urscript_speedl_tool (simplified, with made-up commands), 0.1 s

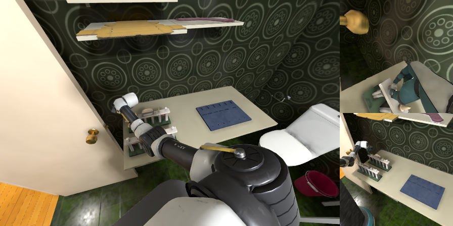R -310 607 562, 0 100 0, -73 0 68, 7, tips 15 31 124, 15 61 125, 7 45 63, -10 43 56, -22 42 51. Base. Head -38 46. Camera 764, 0 72 69, 100 0 0

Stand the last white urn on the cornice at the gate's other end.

speedl(in_tool([0.003, -0.004, -0.028, 0.00, 0.00, 0.00]), a=5)
rq_move(219)
set_thumb([-0.001, -0.018, 0.001])
set_index([0.000, 0.024, 0.001])
set_middle([0.000, 0.000, 0.000])
set_ring([0.000, 0.000, 0.000])
set_little([0.000, 0.000, 0.000])
set_base([0.000, 0.000, 0.00])
set_head([0.00, 0.00])
